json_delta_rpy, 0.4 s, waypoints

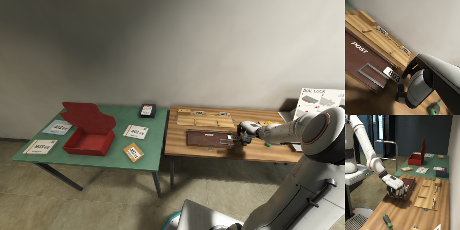R 654 -63 32, 9 1 -100, 94 32 8, 11, tips 25 43 155, 25 87 157, 9 64 89, -14 61 79, -31 60 72. Base. Camera 19 185 742, 67 25 -69, 35 -94 0

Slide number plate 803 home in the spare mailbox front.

{"arm": {"position": {"x": -1.3, "y": -17.5, "z": -0.2}, "rotation": {"roll": -0.4, "pitch": 1.0, "yaw": 11.0}, "grip": 0.00, "thumb": {"thumb_x": -0.2, "thumb_y": 4.5, "thumb_z": -1.5}, "index": {"index_x": 0.6, "index_y": -5.0, "index_z": -2.5}, "middle": {"middle_x": 0.0, "middle_y": 0.0, "middle_z": -0.1}, "ring": {"ring_x": -0.2, "ring_y": 0.4, "ring_z": -0.3}, "little": {"little_x": 0.6, "little_y": 0.0, "little_z": 0.0}}, "base": {"forward": 0.0, "left": 0.1, "turn_left": 0.0}}
